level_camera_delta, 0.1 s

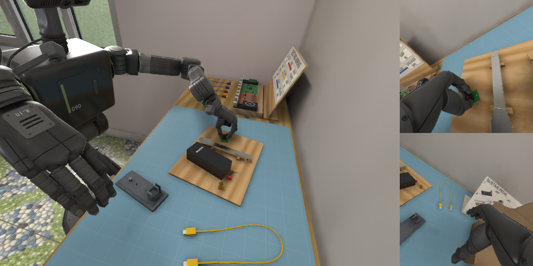R -183 258 197, 0 100 0, 91 0 -42, 96, tips 15 -12 123, 21 106 124, 4 106 125, -13 107 122, -28 104 102. L 128 469 608, 0 100 0, -100 0 -7, 9, tips 15 -34 124, 23 -58 126, 7 -59 125, -10 -40 59, -21 -40 54. Base. Camera 495, 3 61 79, 100 -5 0

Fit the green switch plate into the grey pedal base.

R500500500500500500500 L493483493500506500491t502486495i498509497m499506497r500499499l500500499 B500500500
